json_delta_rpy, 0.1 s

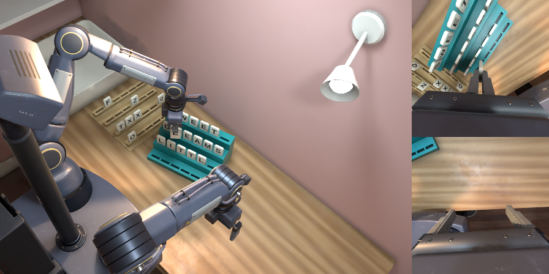R 261 -321 281, 0 0 -100, 0 -100 0, 110. L 453 29 227, 0 0 -100, -75 -66 0, 7. Base. Camera -168 -573 1342, 48 36 -80, 66 -75 6

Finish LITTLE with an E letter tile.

{"left": {"position": {"x": 7.7, "y": -25.3, "z": -6.7}, "rotation": {"roll": 0.0, "pitch": 0.1, "yaw": -6.3}, "grip": 0.00}}
